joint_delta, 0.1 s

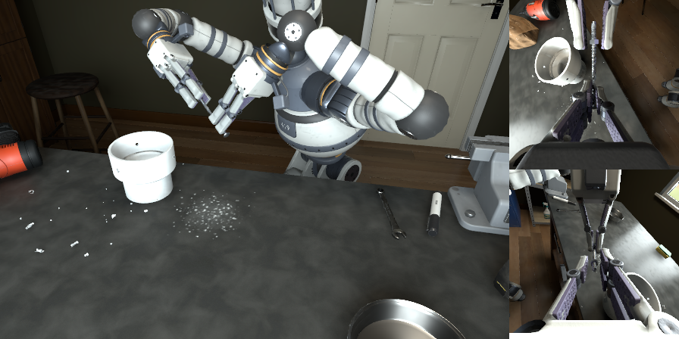R joints 144 18 82 75 -20 -54 104, 433 127 173, -10 86 -50, 87 32 37, 20. L joints 154 66 90 113 -67 -79 -23, 419 205 141, 47 -40 -79, -88 -31 -36, 5. Torso joints 369. Camera 738 812 460, -46 -70 -54, -84 55 0

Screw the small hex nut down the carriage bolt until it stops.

R452505577503407483237500 L501500501500501499500495
